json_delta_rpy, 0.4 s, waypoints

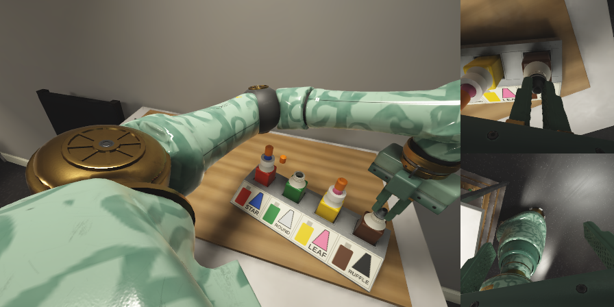R 366 -319 267, 0 1 -100, -22 -98 -1, 110. L 485 156 138, 0 1 -100, 13 -99 -1, 13. Base. Head 63 42. Camera 113 75 497, 33 66 -67, 89 -45 0

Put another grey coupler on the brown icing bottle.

{"left": {"position": {"x": 0.6, "y": 0.1, "z": -3.1}, "rotation": {"roll": 0.0, "pitch": -0.1, "yaw": 0.0}, "grip": 0.26}}
